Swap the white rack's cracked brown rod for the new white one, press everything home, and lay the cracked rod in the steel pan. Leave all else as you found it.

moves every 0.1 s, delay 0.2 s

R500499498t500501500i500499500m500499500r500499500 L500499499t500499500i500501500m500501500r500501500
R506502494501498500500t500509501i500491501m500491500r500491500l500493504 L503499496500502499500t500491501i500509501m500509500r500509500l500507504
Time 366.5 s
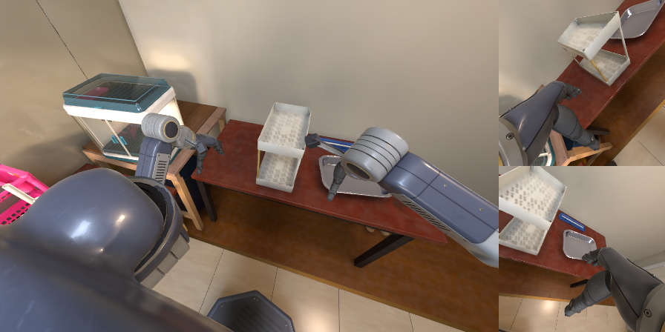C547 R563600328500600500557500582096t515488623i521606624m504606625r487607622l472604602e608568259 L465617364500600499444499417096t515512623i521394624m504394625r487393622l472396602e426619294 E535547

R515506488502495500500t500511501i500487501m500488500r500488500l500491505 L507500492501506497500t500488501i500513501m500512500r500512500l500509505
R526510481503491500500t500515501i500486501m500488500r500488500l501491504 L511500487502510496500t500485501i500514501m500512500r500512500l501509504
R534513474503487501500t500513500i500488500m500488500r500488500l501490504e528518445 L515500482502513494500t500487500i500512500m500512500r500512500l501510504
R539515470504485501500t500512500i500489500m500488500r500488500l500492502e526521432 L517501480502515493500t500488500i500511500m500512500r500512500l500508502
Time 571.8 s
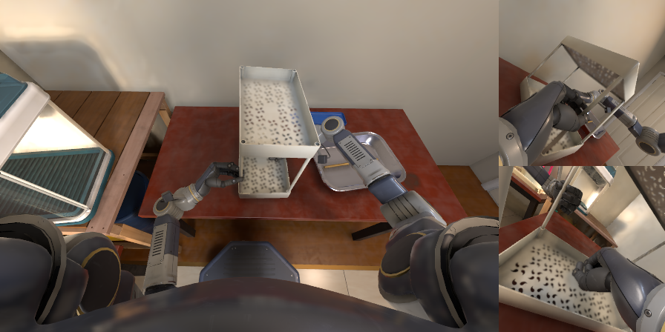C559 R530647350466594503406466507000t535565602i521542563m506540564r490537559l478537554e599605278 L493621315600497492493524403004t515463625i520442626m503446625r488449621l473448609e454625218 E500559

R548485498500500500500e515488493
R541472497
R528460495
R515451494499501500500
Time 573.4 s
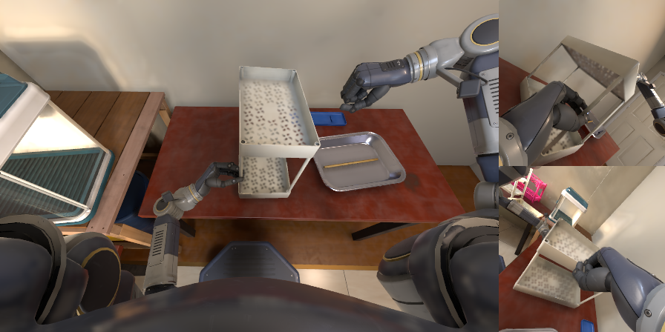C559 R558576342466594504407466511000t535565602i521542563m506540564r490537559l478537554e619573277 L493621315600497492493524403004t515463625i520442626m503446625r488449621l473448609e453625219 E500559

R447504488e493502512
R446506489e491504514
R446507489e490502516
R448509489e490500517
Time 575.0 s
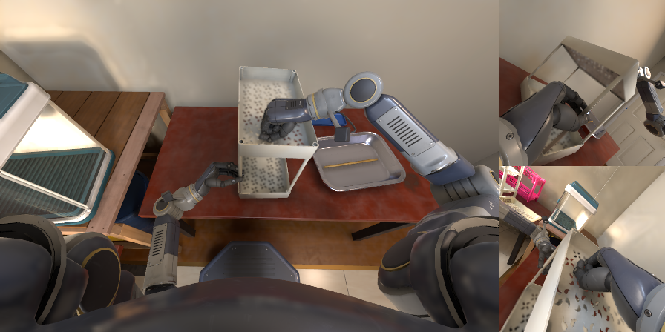C559 R512596332465594504407465512000t535569598i521543563m506540564r490537559l478537554e611583285 L493621315600497492493524403004t515463625i520442626m503446625r488449621l473448609e454625219 E500559

R497514499t499495505
R497516499t498494506
R498516499t498493507
hold
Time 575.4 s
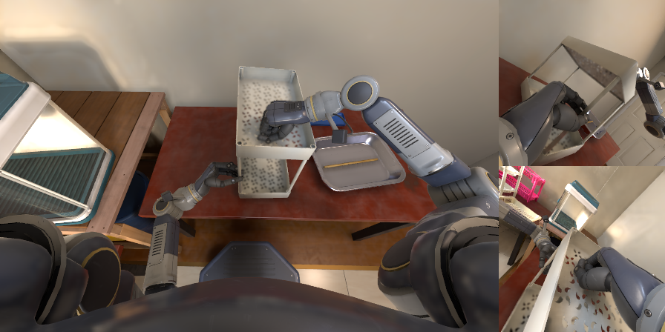C559 R512597332465594503407465512000t535570596i521543563m506540564r490537559l478537554e611585285 L492622315600497492493524403003t515463624i520442626m503446625r488449621l473448609e454626219 E500559

Rt498491508
Rt497490509
Rt497489510
Rt497488511
Rt496487511 Lt501488496i500507498m500503499
Rt497486512 Lt500496499i500502500m500501500r500501500
Rt496485512 L501499499t500501500i500499500m500499500r500499500l500499500
Rt496484513 L497499499t500502500i500498500m500498500r500498500l500497500
Rt496483513 L490499500t500503500i500497499m500497499r500496500l500496500
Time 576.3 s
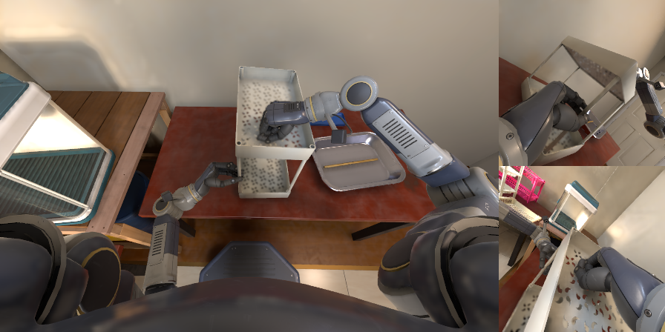C559 R511598332465593503407465512000t535570597i521543563m506540564r490537559l478537554e611585285 L492622315600497492493524403005t515463625i521441627m503445626r487448622l473448609e454626220 E500559

Rt496482514i499500500 L476499503t500505500i500497499m500496499r500496500l500495500
Rt496482514 L465498505502501501500t500509500i500492499m500491500r500490499l500488500
Rt496481514 L467490511507502505500i500494499m501491500l500490500
L475481516511503509500r500491500l500492500
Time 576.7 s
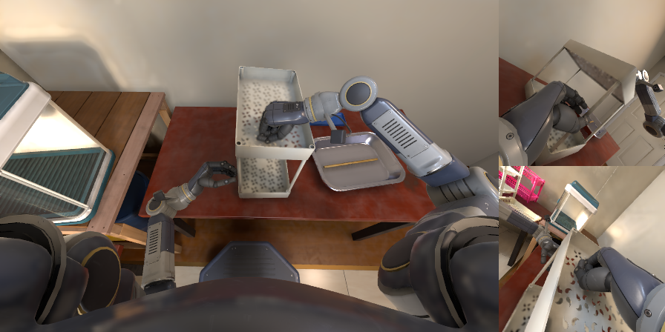C559 R511597332465594503407465512000t534569598i520543563m506540564r490537559l478537554e610585286 L483621316600498492492525404016t515469625i521436626m503439625r487443621l473441609e454627224 E500559

L484476517513503512500i500501500r500494501l500494500
L491476517514503512500l500496500
L494476517514503512500
Rt497481513 L494475517514503512500
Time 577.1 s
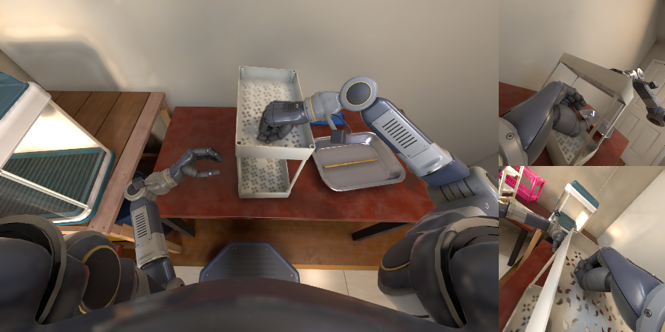C559 R511597332465594503407465512000t534569598i520543563m506540564r490537559l478537554e611584286 L475613323598516488483541410025t515473624i521433626m504433625r487433622l473431609e452630238 E500559

L494475516514503512500
L494476516514504512500
L494476516514504512500
L494476516514503512500
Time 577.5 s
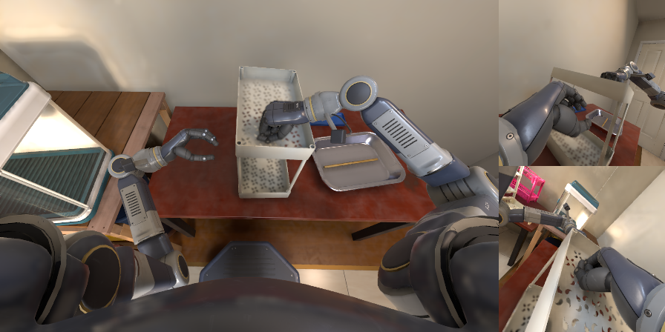C559 R511597332465594503407465512000t534568598i520543563m506540564r490537559l478537554e611584286 L472602330593536489469554422025t515474624i521433626m504433625r487433622l473431609e447630254 E500559

L494476516514503512500
L495476515514503512500
L495476515514503512500
Rt498481513 L495476515514503512500
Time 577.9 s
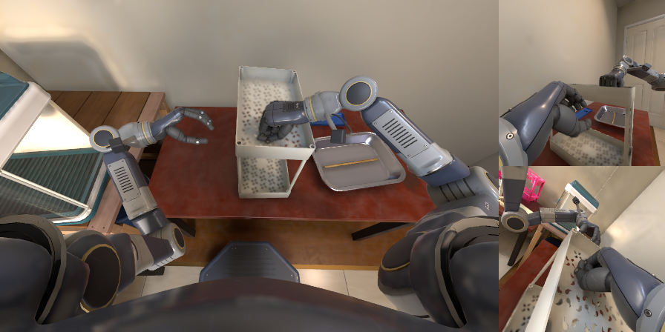C559 R511597332465594503407465512000t534568598i520543563m506540564r490537559l478537554e611584286 L470593337584554494455563437025t515474624i521433626m504433625r487433622l473431609e442627270 E500559

L495476515514503512500
L494476515514503512500
Rt497482513i501499501 L494476515514503512500
L496476515514504511500e483478526
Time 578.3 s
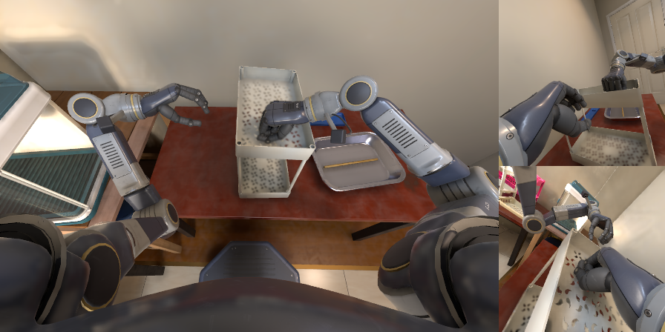C559 R511597332465594503407465512000t534568598i520543563m506540564r490537559l478537554e611584285 L467583344572569503440565453025t515474624i521433626m504433625r487433622l473431609e437619285 E500559

L501478518513504512500e481477523
Rt498482512 L508480521512503513500e486476524
L523486526509502512500
L537493530505501510500
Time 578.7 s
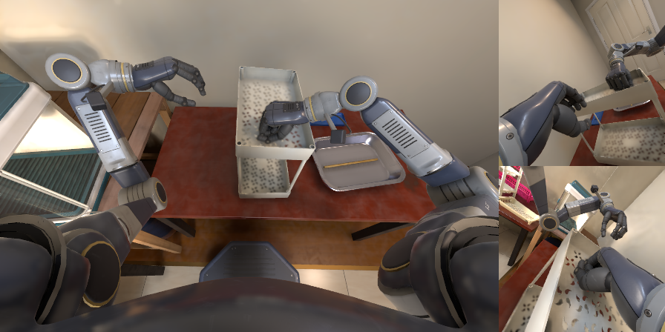C559 R511597332465594503407465512000t534568598i521542563m506540564r490537559l478537554e611584285 L467573352558580514426560469025t515474624i521433626m504433625r487433622l473431609e430609296 E500559

L545499530501501509500
L548503529499500507500
L548504529498499506500
L548505529498499506500
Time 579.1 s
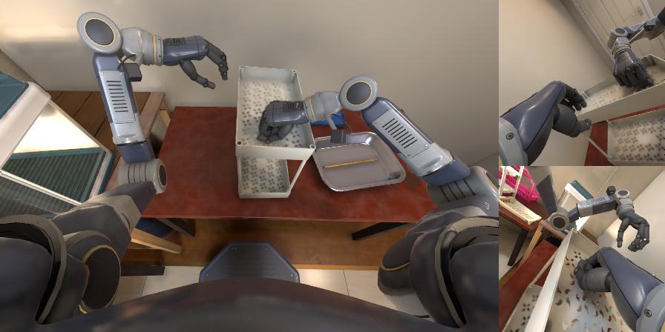C559 R511597332465594503407465512000t534568597i521542563m506540564r490537559l478537554e611584285 L484572365547587516418549472025t515474624i521433626m504433625r487433622l473431609e435600306 E500559

L548505528498499506500
L548505528498499506500
L546507528498500506500
Rt498483512 L542510525499500505500
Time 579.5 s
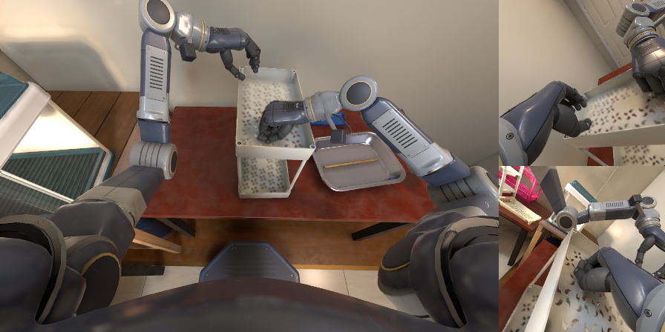C559 R511597332465594503407465512000t534568597i521542563m506540564r490537559l478537554e611584285 L504574377538592513413540470025t515474624i521433626m504433625r487433622l473431609e445590313 E500559

L527516516499499503500
L512520507
L502515502
hold
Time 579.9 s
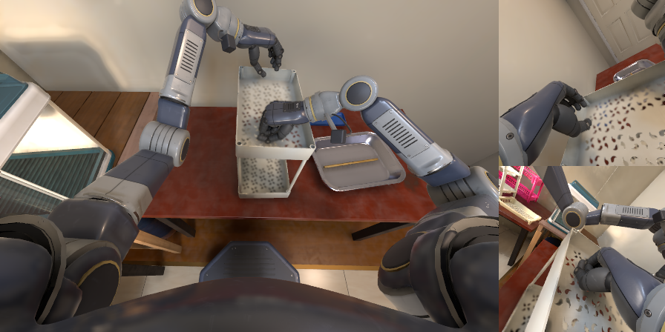C559 R511597332465594503407465512000t534568597i521542563m506540564r490537559l478537554e610584285 L516581385532594511411534470025t515474624i521433626m504433625r487433622l473431609e451584316 E500559

L499501500500500500500
hold
Rt497484512 Li500499500
Lt515494500i501487501m500495502r500499500
Lt538477492i503464497m500477505r499488502l498496500
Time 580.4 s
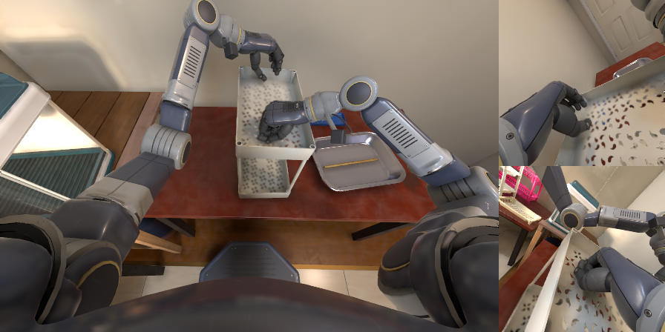C559 R511597332465594503407465512000t534568597i521542563m506540564r490537559l478537554e610584285 L516582385532594511411534470025t515474624i521433626m504433625r487433622l473431609e452585315 E500559

Lt549458477i505439483m500444498r497458499l494481498
Lt535444462i505441474m500432485r496443490l490465491
Lt503442456i503462476m500447478r496439474l490458481
Lt489462469m501473483l494470483
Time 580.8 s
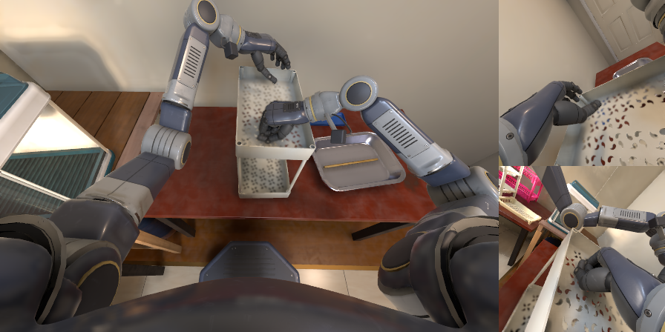C559 R511597332465594503407465512000t534568597i521542563m506540564r490537559l478537554e610584285 L516582385532594511411534470043t568435604i525373612m504379625r485393622l467411607e452585315 E500559

Lt488484488i500499499m501489491r500489492l498485489
Lt495499501i499523516m500502501r501502501l500494494
Lt500511512i497567517m500550519r502530518l500505503
Rt497485512 Lt494522520i495592484m500597498r505579510l506544515
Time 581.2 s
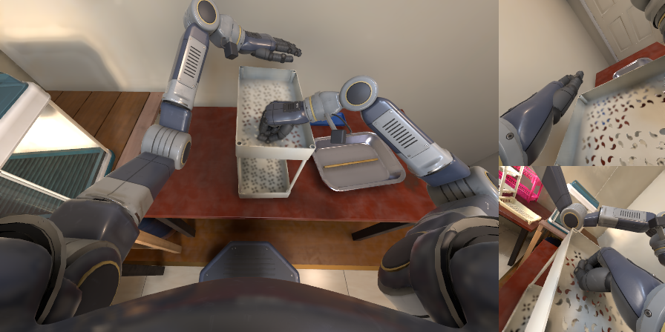C559 R511597332465594503407465512000t534568597i521542563m506540564r490537559l478537554e610584285 L516582385533594511411534470024t558398575i526365606m505352608r483361604l461381590e452585315 E500559

Lt482531522i495571451m501595457r507597469l515578494
Lt478526516i498531452m502555442r505568443l515571462
Lt484516509i499505476r503524450l516534455
Lt494506502i500501494l505505473
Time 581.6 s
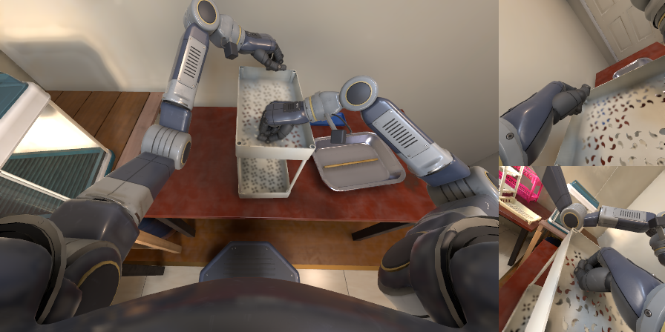C559 R511597332465594503407465512000t534568597i521542563m506540564r490537559l478537554e610584285 L516582385532594511411534470000t542427599i521459573m506460580r490462583l474458585e452585315 E500559

Lt498503501i500499495m500500494r500500495l500499490
L500502500t499502500m500499495r500499496l500500495
L500510500t499501500l500500497
L500520501
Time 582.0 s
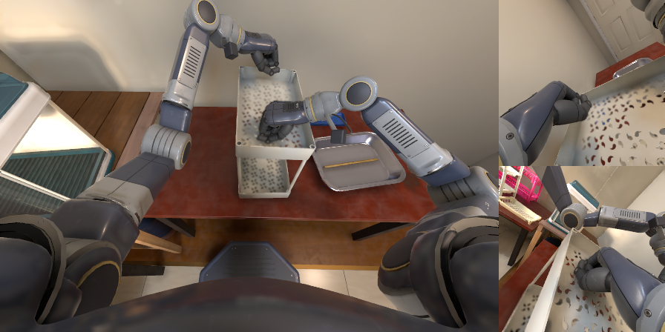C559 R511597332465594503407465512000t534568597i521542563m506540564r490537559l478537554e610584285 L516582385533594511411534470000t535434602i521458565m506460565r490463561l478463556e452586315 E500559

L499526501
L499528501
L500526501
Rt497486511 L500522501
